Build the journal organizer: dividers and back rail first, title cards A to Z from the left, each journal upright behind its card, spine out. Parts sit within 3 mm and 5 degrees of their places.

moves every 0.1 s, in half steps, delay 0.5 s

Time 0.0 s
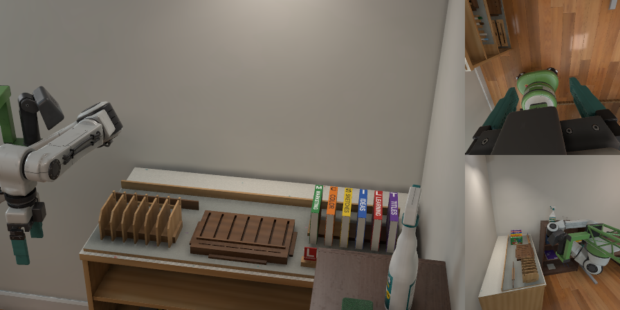C528 R383739577500600501495501400094e415694652

hold
R500496500
R500490500e500490500
R500480500e500480500
R500470500e500470500
R498462499e500462500
R498452499e498456499
R500450500e498456499
R500452500e500458500
R500456500e500458500
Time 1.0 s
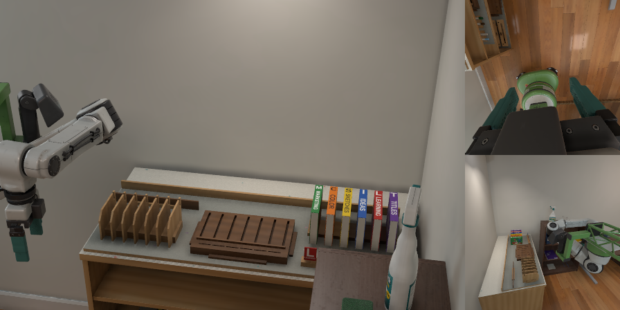C528 R383736577500600501495501400094e415690652

R500462500e500460500
R500460500e500460500
R500460500e500460500
R500460500e500460500
R500460500e500460500
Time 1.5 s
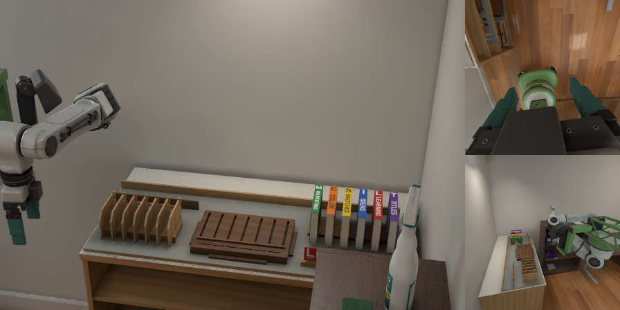C528 R383723577500600501495501400094e415679652

R497458501e500460500
R498460499e500460500
R500464500e500462500
R500460500e500462500
R500462500e502462501
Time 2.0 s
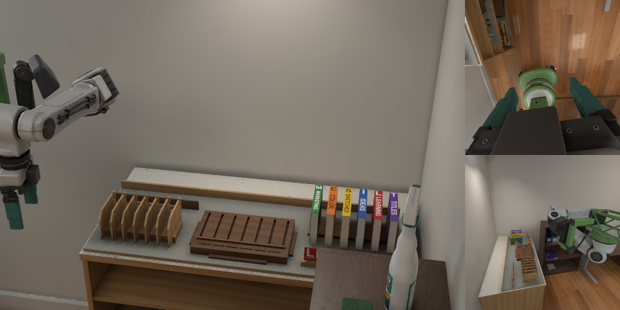C528 R383713577500600501495501400094e415668652

R500460500e500458500
R500458500e500458500
R500456500e500458500
R500458500e500458500
R498460499e500458500
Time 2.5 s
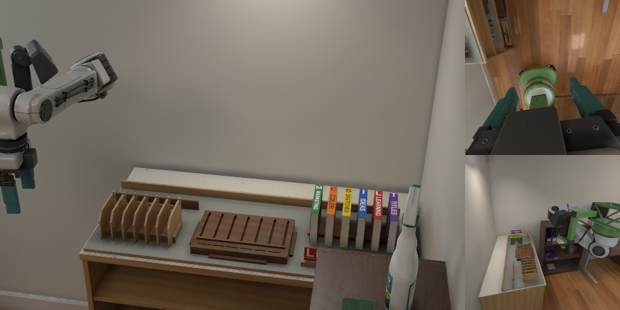C528 R383703577500600501495501400094e415658652

R498458499e500460500
R500460500e500462500
R500460500e500462500
R499462502e500462500
R500462500e502462501
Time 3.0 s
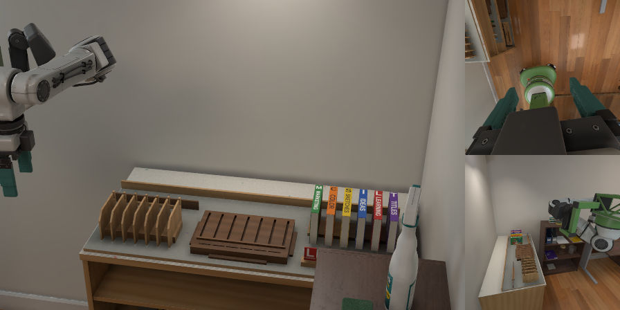C528 R383692577500600501495501400094e415647652

R500468500e502462501
R500476500e503470499
R500486500e502482501
hold
R498498499
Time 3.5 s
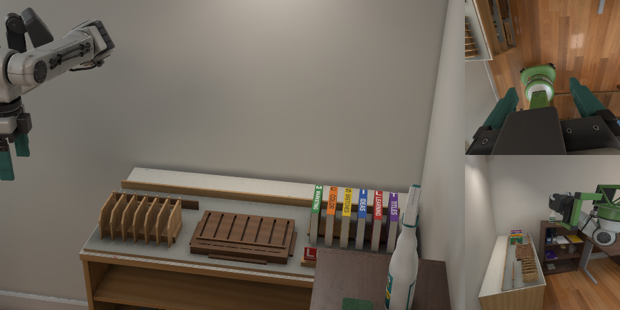C528 R383682577500600501495501400094e415637652

hold
hold
hold
R500498500
B502498501
B505496503
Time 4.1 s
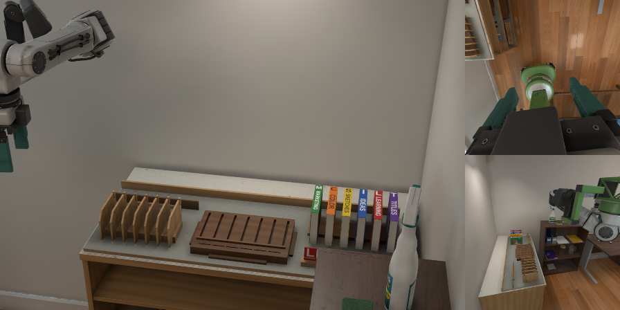C528 R383679577500600501495501400094e415633652

B509494505
B512492507
B514490508
B516488510
B519486512
B522484513
B524482514
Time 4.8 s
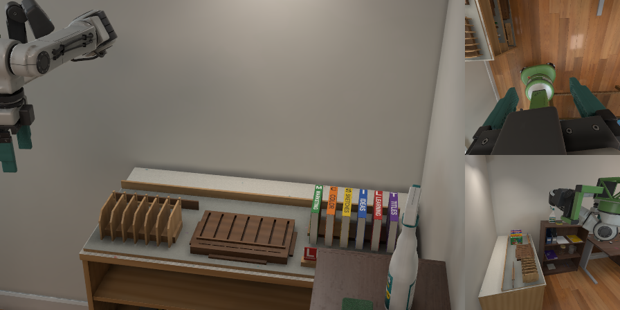C528 R387678576500600501497501400094e418633652

B527480516
B529479517
B531478518
B533476519
B535475520
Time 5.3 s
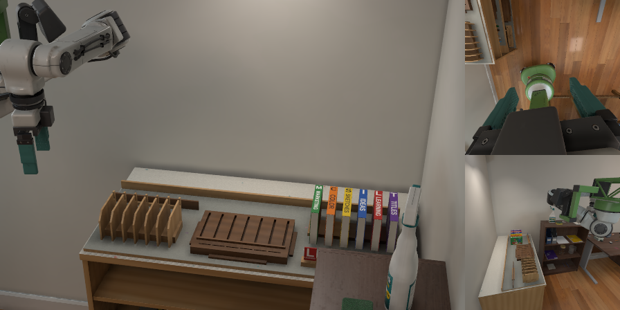C528 R399678574500600501501501400094e427633651

B536474521
B537473522
B538472523
B540472523
B541471524
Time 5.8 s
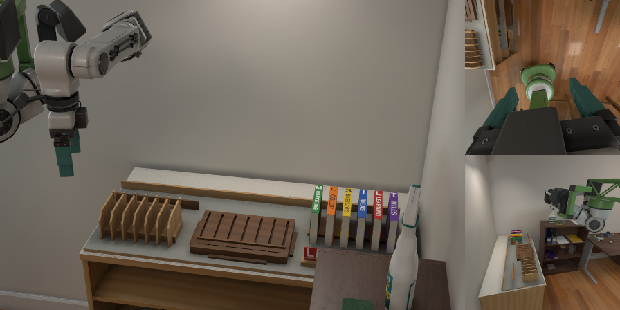C528 R419678571499600501508501400094e441633650

B541471524
B541471524
B541471524
B541470524
B541470524
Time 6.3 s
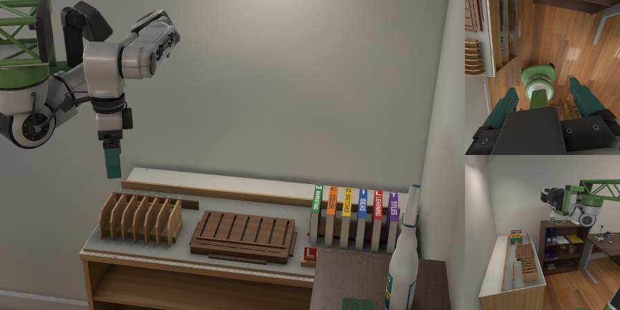C528 R444678570499600501517501401094e459633650

B540471524
B540472523
B539473523
B537473522
B536474521
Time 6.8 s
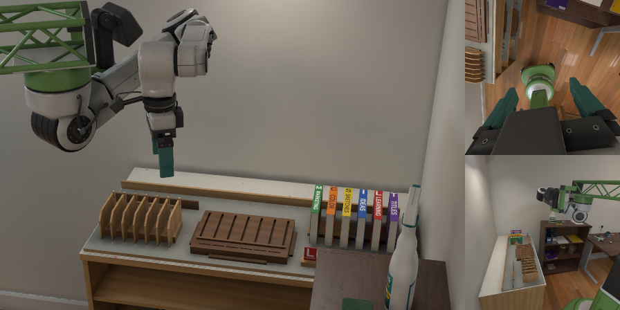C528 R469678571499600501526501403094e477633652

B534475520
B533477519
B531478518
B529479517
B526481516
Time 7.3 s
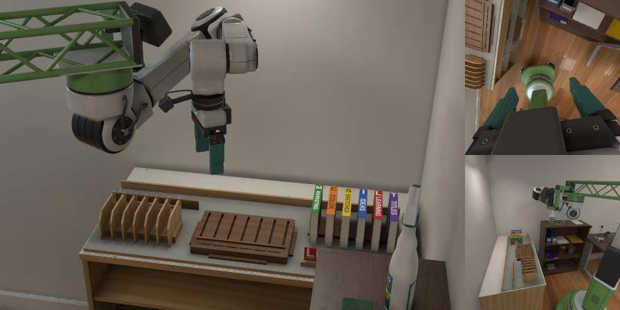C528 R493678574499600500534501406094e494633656

B524483514
B522484513
B519486512
B516488510
B514490508
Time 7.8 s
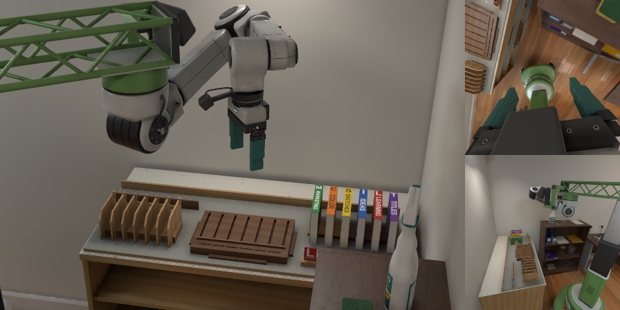C528 R512678578499600500541501409094e507633660

B511492506
B508494504
B505496503
hold
hold
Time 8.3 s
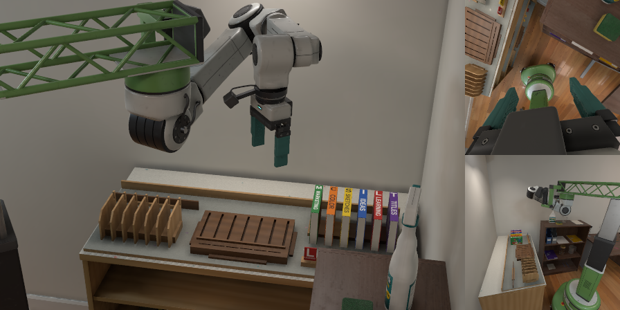C528 R522678581499600500544501410094e514633662

hold
Re506508500
Re519524497
Re526536494
R502500501500500500460e528544494
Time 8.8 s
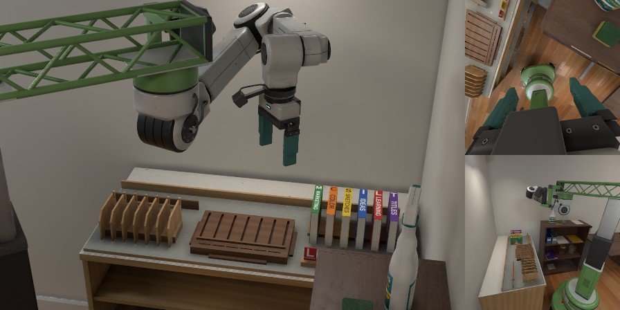C528 R526678582499600500545501411094e517633663

R511500522497502492460e499550519
R523502549492502484460
R534504575487504475500
R542504587484506470500e420616562
R546502593484504470460
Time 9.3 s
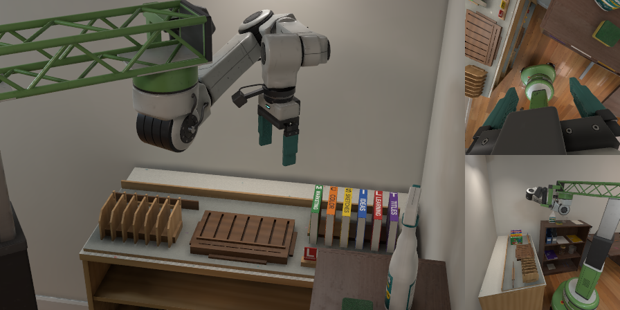C528 R526678582499600500545501411094e521639662

R546502593484504470460
R544502592485504468460e373580540
R544502592485506468461e354552535
R545500595485506468500e369556517
R545500595485506468500e406584498
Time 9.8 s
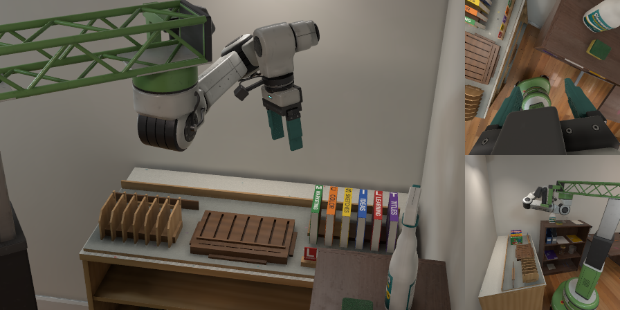C528 R535679600520597488540480410068e504663676

R544500592485506468500e435596484
R542500591484504470500
R535500577487504473500
R529500562489504478500
R516498535495502487500
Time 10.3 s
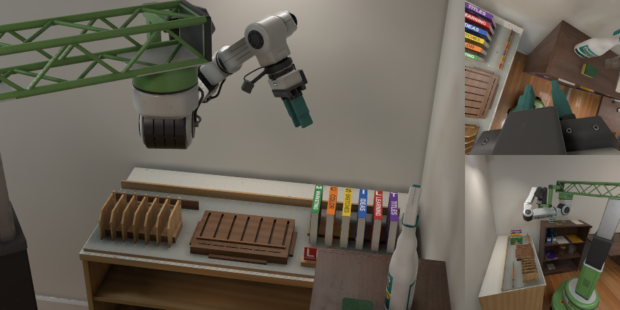C528 R547680624545585472526458413023e474683683

R507498514498500495500
hold
hold
hold
R499500497
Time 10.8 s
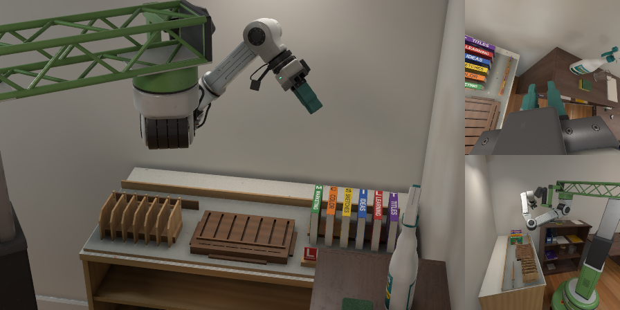C528 R555680642560570461513444418020e466700677

R500500500
R503498508501498498500
R508492523502494494500
R515484541504490491500e506510496
R520480562505486487500e514518493
R522478583509480484500e517522490
R519476605510474482500e514526488
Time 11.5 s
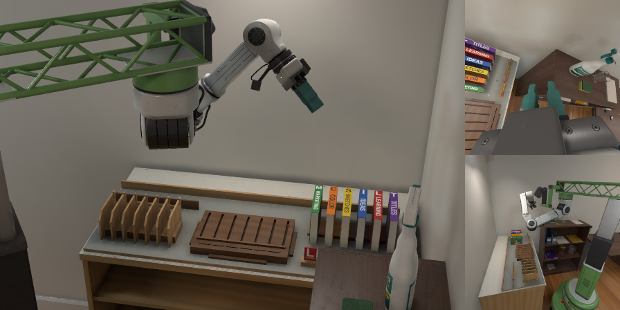C528 R555680643560570462513444418020e466701677

R513478625508468482500e515528485
R504486642507464483500e514534482
R489498658506460485500e515536478
R472518666502458490500e516540476
R454540667498456495500e516542472
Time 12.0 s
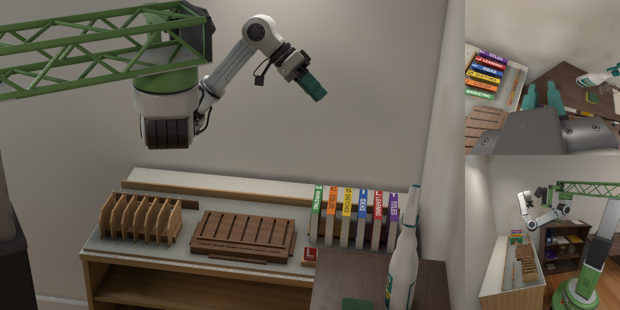C528 R560675658572564473517447417020e469705676

R439566663493456501500e517544470
R426592653489458506500e515542469
R417618637485460511500e512544466
R410638612481464514500e510542465
R408650587476468516500e508542464
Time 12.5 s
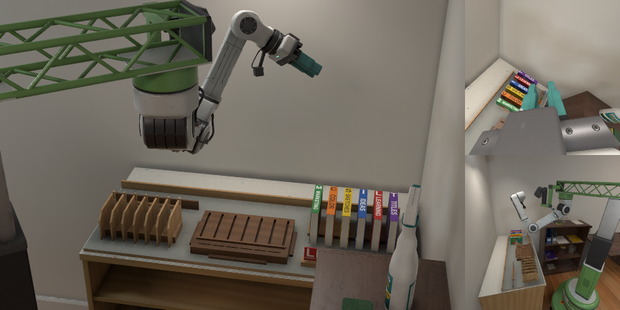C528 R558676697583555501537446424020e473714670

R410656560473474517500e507538466
R416654536473480517500e505534467
R424646516475484518500e503530471
R436630502476488516500e503526473
R448608494479492513500e502520479
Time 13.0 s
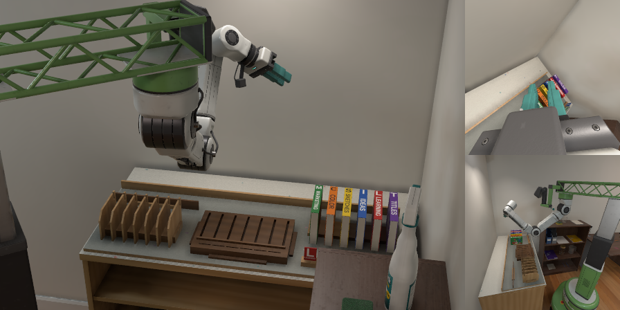C528 R538703732575563520563442449020e476725661

R461582490484494508500e501514483
R472558489489496506500e501510487
R483530493494498504500e500506494
R494510498
hold
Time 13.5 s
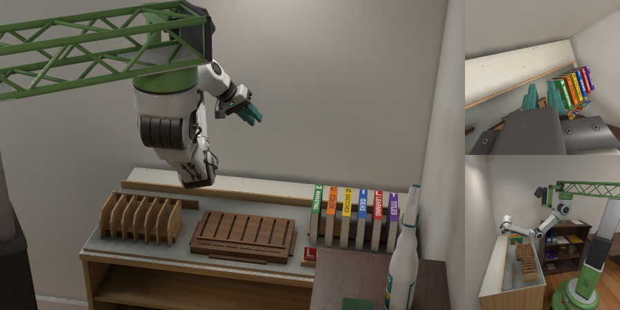C528 R519740738562577515577443472020e477732654

hold
hold
hold
hold
R497498501
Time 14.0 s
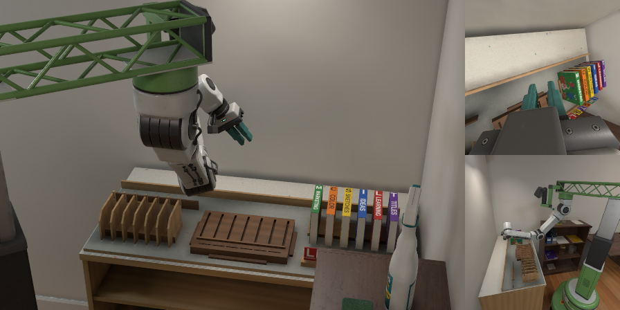C528 R514751737559580510580444478020e477734652

R495492507504500502500
R489482517509500504500e507494505
R482472527517498507500e515492506
R475462535520496508500e518490508
R467452543526496511500e521486511
R457444547530494512500e528482511
R446438547531492515500e532480511
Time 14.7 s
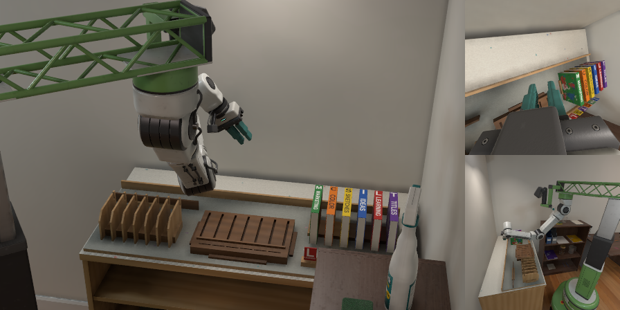C528 R513749738558580513580445476020e477733653

R434438544530490517500e536478513
R423440540528488520500e540476512
R414446529525486523500e546474508
R406456517521482524500e552472506
R400470502516482524500e555472503
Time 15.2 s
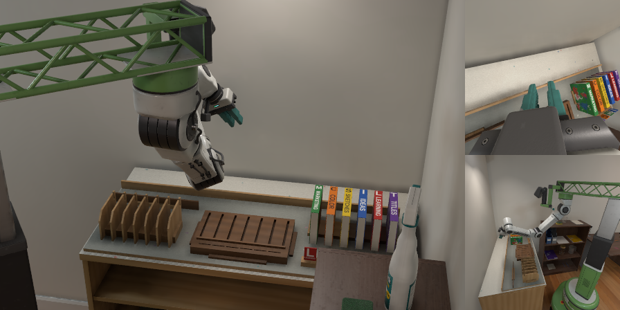C528 R503737749549580534586460469020e483729656

R397490481507482525500e556472500
R399510462498482525500e558470496
R406530444490484524500e560468492
R417550424483486521500e561470489
R431566406474488520500e561470484
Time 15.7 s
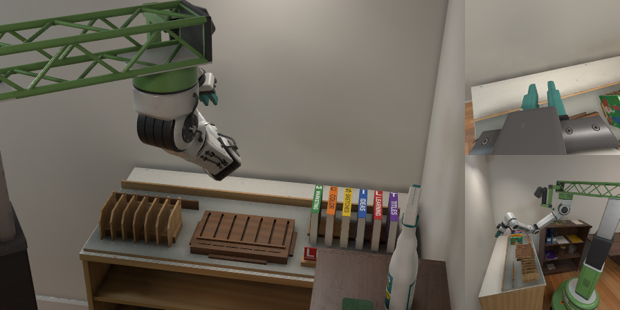C528 R480724756529578556595483475020e495722658

R446578391467492517500e558472481
R463582381464496513500e556472480
R477584373462500508500e552474478
R491578371461502505500e546474478
R500568374462504504500e541476478
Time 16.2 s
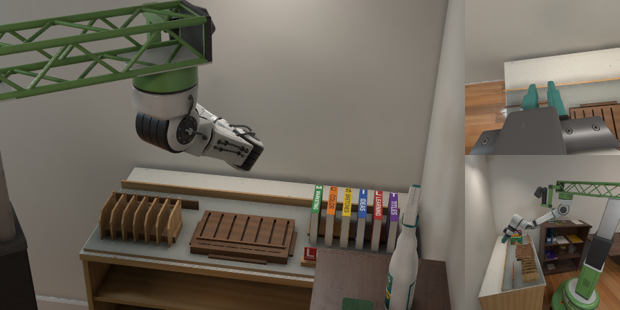C528 R457733740506586550599501488020e511715656

R507558384465506501500e536480480
R511548396470508500500e532484481
R510536413474506500500e524486484
R510526435481504499500e517488490
R506516459487504499500e509492495
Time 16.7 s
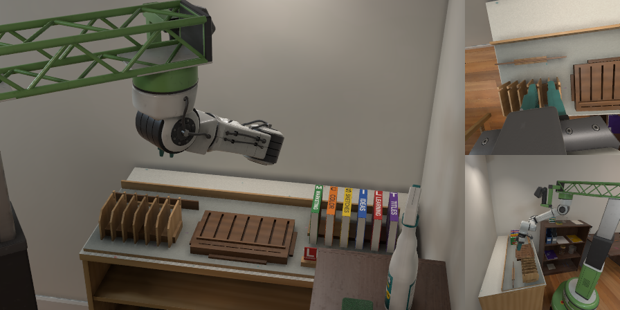C528 R452754709499598521599504487020e523708650

R504506480492502499500
hold
R500498500500500500500
hold
hold
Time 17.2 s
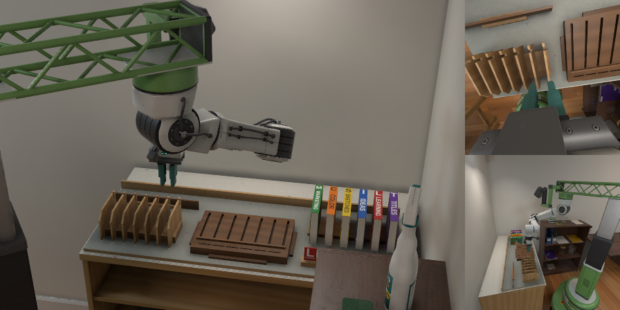C528 R454763689500600501598500481020e529705646

R505534504
R510570508
R511594509
R511596509e490534483
R507586505e488530486
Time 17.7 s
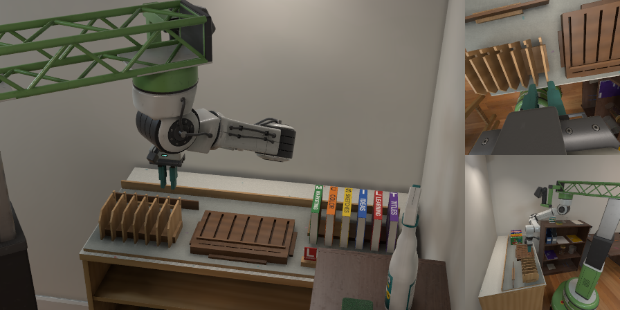C528 R454763688500600500598500481020e529705646

R502566501e489524491
R499538497e492516494
Re499504497
hold
hold
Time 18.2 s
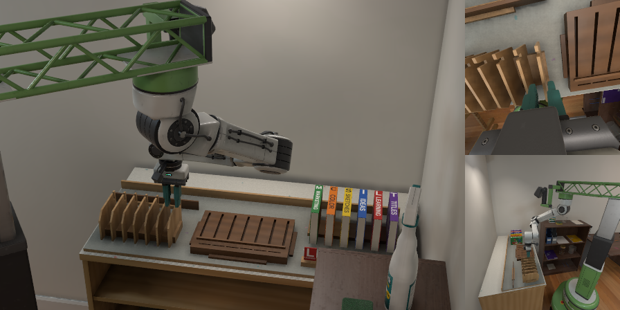C528 R457784690500600500598500481020e527713642

hold
R500500500500502500480
hold
R500500500500500500500
R500498500
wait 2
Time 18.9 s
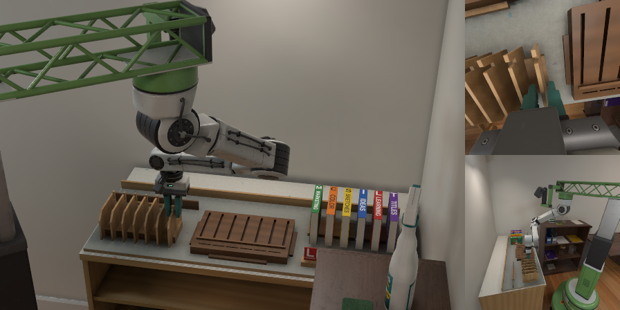C528 R457789690500600500598500481020e526715641

hold
hold
R500468500
R504440500
R536444496
